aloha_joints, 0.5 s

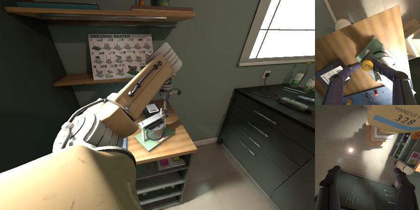R joints 170 19 -118 103 -84 71 68, 256 -203 425, 0 0 -100, 0 100 0, 126, tips 0 -74 146, 0 74 147. L joints 117 20 115 61 71 38 -116, 398 580 167, 0 0 -100, -56 -83 0, 31, tips 0 24 146, 0 -24 147. Torso joints 534. Base. Head 61 31. Camera 63 80 566, 42 75 -52, 87 -49 0
[2.039, 0.356, 2.003, 1.060, 1.245, 0.655, -2.033, 0.25, 0.000, 0.024, 0.146, 0.000, -0.024, 0.147, 2.965, 0.330, -2.064, 1.805, -1.471, 1.245, 1.184, 1.00, 0.000, -0.074, 0.146, 0.000, 0.074, 0.147, 0.534, 0.000, 0.000, 0.000, 1.060, 0.543]

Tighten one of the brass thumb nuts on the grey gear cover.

[2.093, 0.361, 2.090, 1.117, 1.119, 0.719, -1.602, 0.26, 0.000, 0.024, 0.146, 0.000, -0.024, 0.147, 2.965, 0.330, -2.065, 1.805, -1.471, 1.245, 1.184, 1.00, 0.000, -0.074, 0.146, 0.000, 0.074, 0.147, 0.534, 0.000, 0.000, 0.000, 1.060, 0.540]
